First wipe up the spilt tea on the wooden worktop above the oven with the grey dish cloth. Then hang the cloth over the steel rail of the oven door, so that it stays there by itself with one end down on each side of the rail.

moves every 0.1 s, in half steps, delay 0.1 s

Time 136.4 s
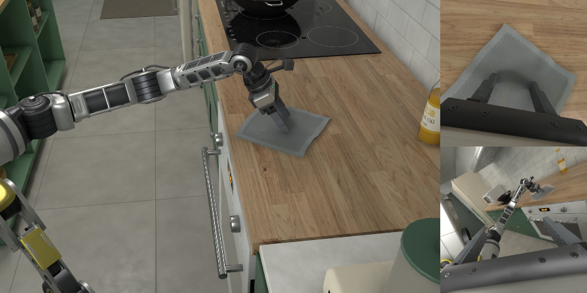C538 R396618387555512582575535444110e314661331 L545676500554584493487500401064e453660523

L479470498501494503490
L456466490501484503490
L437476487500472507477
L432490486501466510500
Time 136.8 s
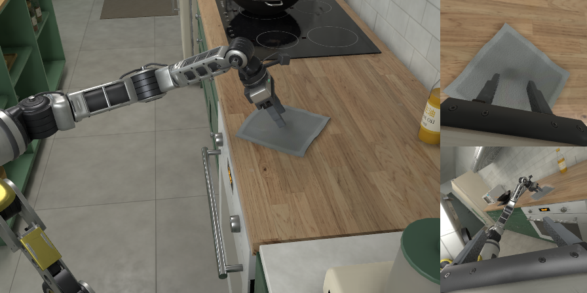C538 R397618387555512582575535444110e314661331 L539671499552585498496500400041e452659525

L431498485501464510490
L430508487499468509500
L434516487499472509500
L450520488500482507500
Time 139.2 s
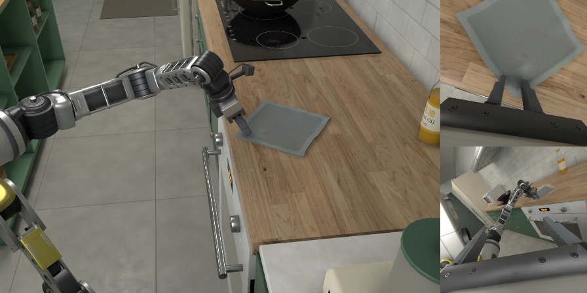C538 R397618387555512582575535444110e314661331 L518676494544589511524500403031e448662532

L502504501500500500490
L502504501500500500490
L502504501500500500490
L500504500500500500490
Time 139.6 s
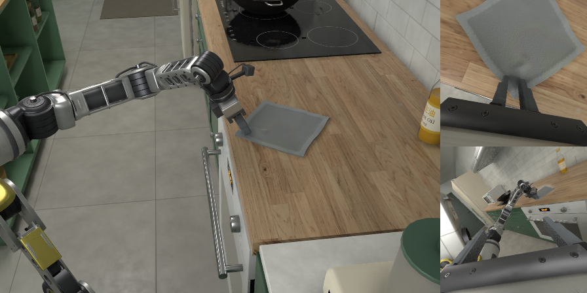C538 R396618387555512582575535444110e314661331 L518676494544589510524499403021e448662532

L500506500500500500490
L502506501500500500496
hold
hold
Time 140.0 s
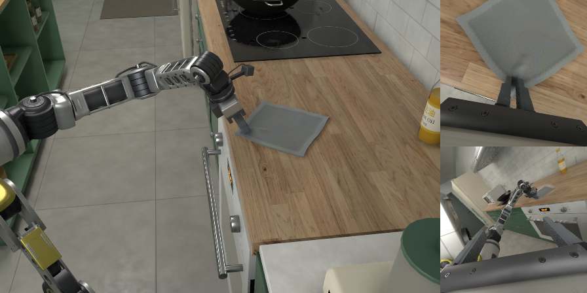C538 R396618387555512582575535444110e314661331 L518677494544589510524499403005e448662532

hold
hold
L497484501502504501500
L496460499501508498500
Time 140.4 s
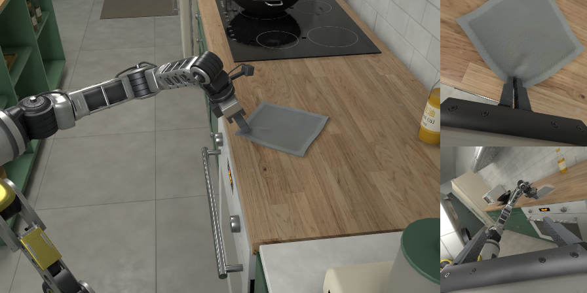C538 R396618387555512582575535444110e314661331 L518676494544589510524499403005e448661532

L495428497499510497500
L490408493499514497500
L478406486501518498500
L466412479502518497500e503460485
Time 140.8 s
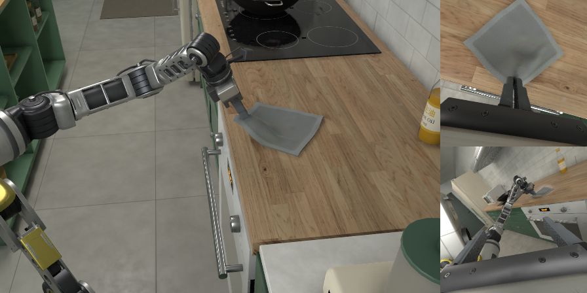C538 R397618387555513582575535444110e314661331 L516660493546588506515499401005e451657527

L450424471501520496500e488448507
L435436464501520496500e482450517
L425452457499520497500e477450521
L421462452499522497500e479458517
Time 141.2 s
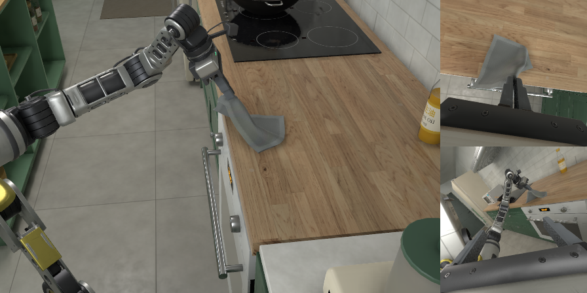C538 R397618387555513582575535444110e314660331 L504645486550587500500500400005e447646530

L418464453499520497500e482462509
L421468450499520497500e483462503
L441486444499522497500e492474497
L470512441499522497500
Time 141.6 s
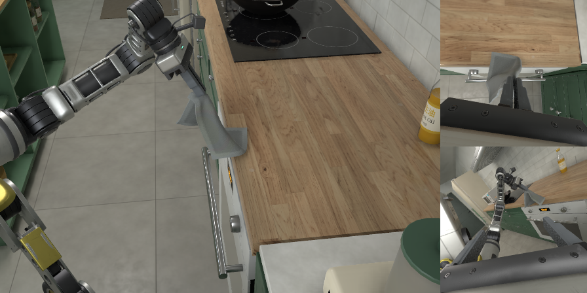C538 R397618387555512582575535444110e314660331 L487637475551585492484500401005e444638531

L514542454501514498500
L552562472
L570570484
L571568487
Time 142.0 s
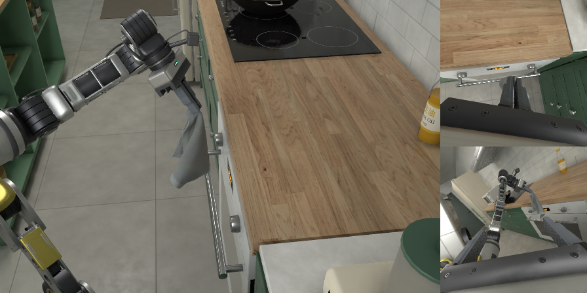C538 R397618387555513582575535444110e314660331 L492648466551585489476501403005e446642529

L558556488
L543542493
L524522497
hold
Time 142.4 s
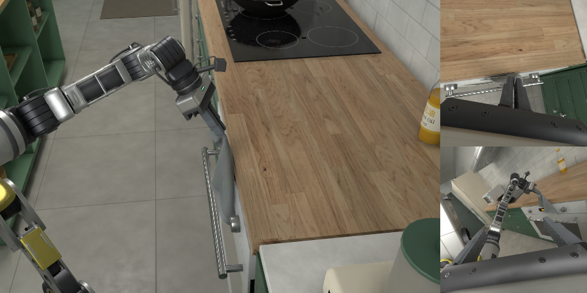C538 R397618387555513582575535444110e314660331 L503659464551585488476501403005e448645528

hold
hold
hold
hold
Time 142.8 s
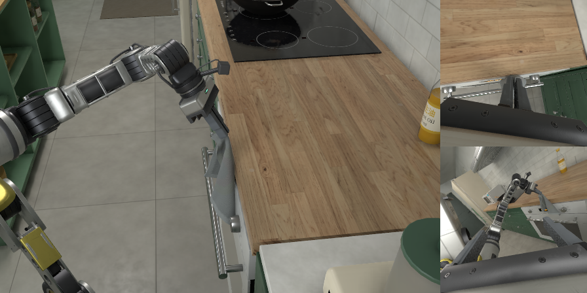C538 R397618387555513582575535444110e314660331 L504659464551585488476501403005e448645529

hold
hold
hold
hold
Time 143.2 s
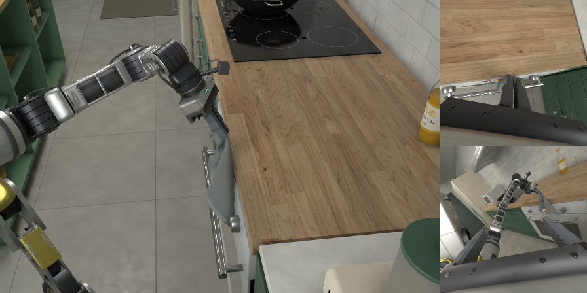C538 R397618387555513582575535444110e314660331 L504659464551585488476501403005e448645529

hold
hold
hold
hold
